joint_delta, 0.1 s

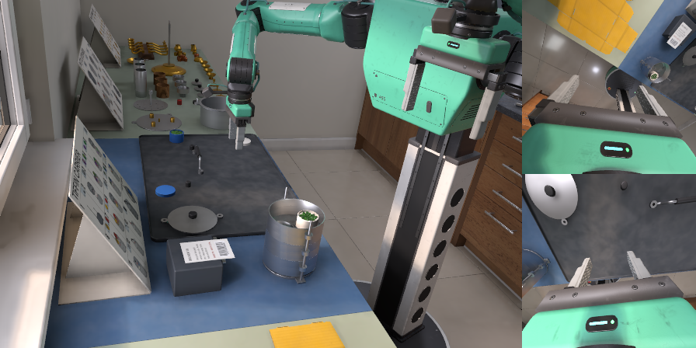R joints 66 76 -88 127 -108 76 72, 408 -354 947, -1 0 -100, -32 -95 0, 67. L joints 111 59 -87 104 -73 107 -132, 531 331 1287, 0 -1 -100, 0 -100 1, 110. Torso joints 736. Base. Camera 1168 691 1504, -57 -68 -46, -80 60 10

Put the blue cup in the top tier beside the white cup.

R483566504471511464410500 B500500500
